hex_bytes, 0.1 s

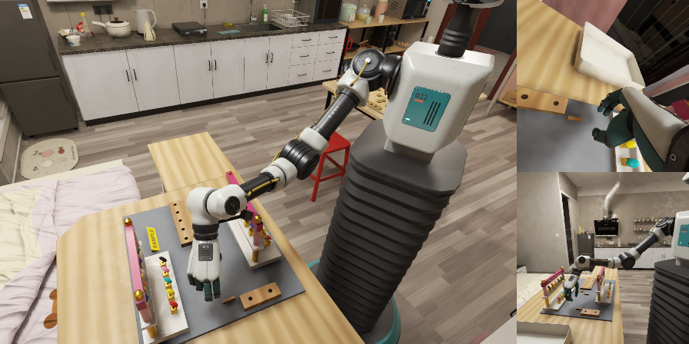R -83 710 424, 0 100 0, 6 0 -100, 32, tips 15 23 124, 24 70 125, 7 70 125, -10 40 66, -21 39 60. Base. Camera 801, 3 62 79, 100 -5 0

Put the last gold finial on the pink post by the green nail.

7FF7F87FE800800800AA38008008008008008008008008008008008008008008008288307B7
